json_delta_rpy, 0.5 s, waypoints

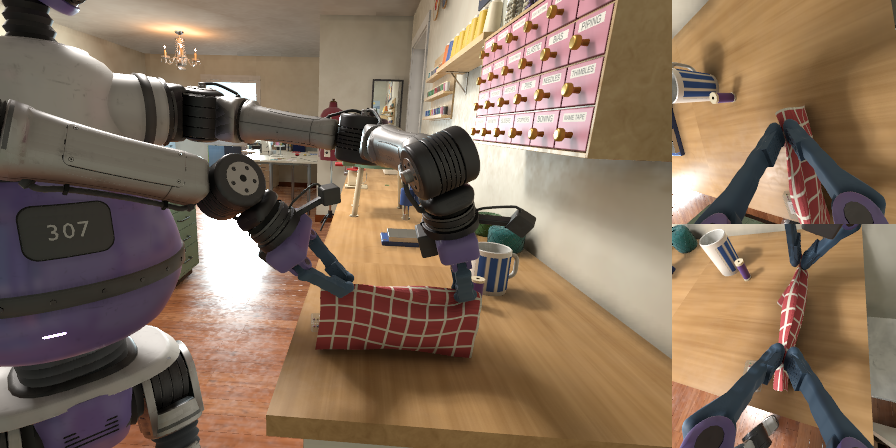R 462 287 976, 28 67 -68, 68 -64 -35, 2. L 580 417 976, -2 48 -88, 68 -63 -36, 2. Camera 839 -62 1196, -73 64 -25, 66 75 3

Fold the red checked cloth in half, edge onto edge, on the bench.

{"right": {"position": {"x": 49.1, "y": -46.9, "z": -62.6}, "rotation": {"roll": 4.7, "pitch": 5.4, "yaw": 0.2}, "grip": 0.00}, "left": {"position": {"x": 48.9, "y": -47.0, "z": -61.9}, "rotation": {"roll": 4.6, "pitch": 4.7, "yaw": -0.1}, "grip": 0.01}}
